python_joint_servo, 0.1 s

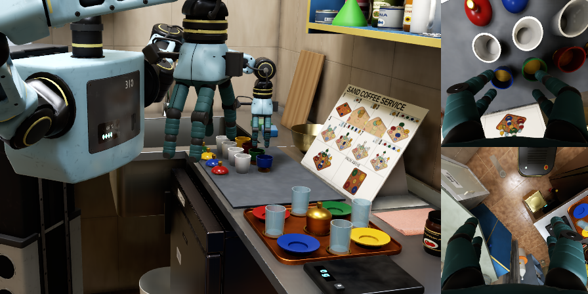R joints 149 52 -123 99 125 -101 -50, 423 -265 335, 0 0 -100, 0 100 0, 112, tips 19 -66 131, 19 66 131, -19 66 131, -19 -66 131. L joints 58 120 -76 95 -75 75 83, 235 639 101, 1 0 -100, -32 95 -1, 63, tips 19 40 131, 19 -40 131, -19 -39 131, -19 40 131. Torso joints 736. Base. Camera 709 -939 526, -35 90 -27, 93 37 3
right.servo_j([2.592, 0.910, -2.146, 1.725, 2.180, -1.771, -0.872])
right.gripper.move(0.112)
right.move_thumb(0.019, -0.066, 0.131)
right.move_index(0.019, 0.066, 0.131)
right.move_middle(-0.019, 0.066, 0.131)
right.move_ring(-0.019, -0.066, 0.131)
left.servo_j([1.020, 2.096, -1.330, 1.651, -1.310, 1.305, 1.452])
left.gripper.move(0.063)
left.move_thumb(0.019, 0.040, 0.131)
left.move_index(0.019, -0.040, 0.131)
left.move_middle(-0.019, -0.039, 0.131)
left.move_ring(-0.019, 0.040, 0.131)
torso.move(0.736)
base.move(0.000, 0.000, 0.000)

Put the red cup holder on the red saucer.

right.servo_j([2.592, 0.908, -2.145, 1.721, 2.181, -1.773, -0.872])
left.servo_j([1.019, 2.083, -1.383, 1.435, -1.267, 1.310, 1.385])
left.gripper.move(0.064)
left.move_middle(-0.019, -0.041, 0.131)
left.move_ring(-0.019, 0.041, 0.131)
torso.move(0.735)
